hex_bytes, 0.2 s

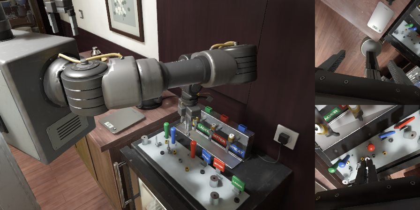R 108 590 762, 0 100 0, 37 0 -93, 5. L -386 206 932, 0 100 0, 87 0 -50, 110. Base. Camera 766, -2 53 85, 100 4 0

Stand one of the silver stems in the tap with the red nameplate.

9E280C6638077FD7E7FFD800800800800800800000800800800
